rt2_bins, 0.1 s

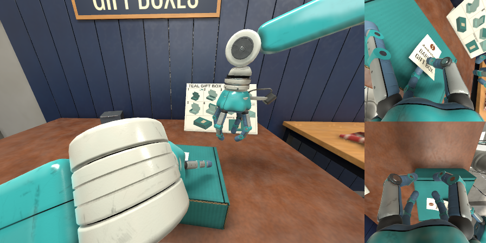R 491 -136 163, 2 1 -100, -61 79 -1, 45, tips 0 -29 123, 29 0 123, 0 30 123, -29 0 123. L 405 32 126, 78 -2 -62, 62 -2 78, 13, tips 0 12 123, 95 0 110, 0 -14 124, -94 0 111. Base. Head 0 22. Camera 169 0 330, 93 0 -37, 0 -100 0

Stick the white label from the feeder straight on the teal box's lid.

0 128 128 128 128 128 128 163 128 128 128 128 128 128 128 128 128 128 128 128 128 128 126 128 129 128 228 128 128 128 128 128 128 128 128 128 128 128 128 128 128 128 128 128
